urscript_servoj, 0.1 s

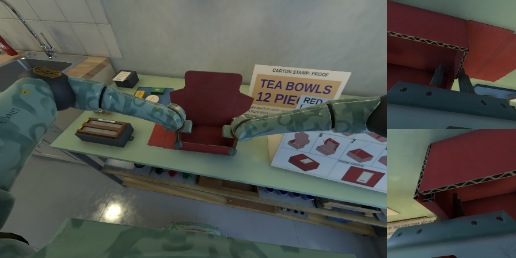R joints 97 28 -123 103 63 -67 118, 537 -138 25, 49 -1 -87, 2 100 0, 9. L joints 97 25 -119 101 71 -68 110, 533 102 36, 44 -3 -90, 5 100 -1, 32. Torso joints 309. Base. Head 6 52. Camera 152 8 539, 62 6 -78, 10 -100 0
servoj([1.6933, 0.4837, -2.1534, 1.7978, 1.1037, -1.1701, 2.0529]) # right
rq_move(233) # right
servoj([1.6893, 0.4277, -2.0834, 1.7634, 1.2319, -1.1801, 1.9214]) # left
rq_move(181) # left
set_torso([0.309])
set_base([0.000, 0.000, 0.0000])
set_head([0.0998, 0.9011])

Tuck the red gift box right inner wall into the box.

servoj([1.6768, 0.4807, -2.1565, 1.7965, 1.0672, -1.1782, 2.0819]) # right
rq_move(238) # right
servoj([1.7822, 0.4448, -2.0619, 1.7835, 1.4560, -1.2192, 1.8330]) # left
rq_move(178) # left
set_base([0.000, 0.000, -0.0001])
set_head([0.0977, 0.9014])
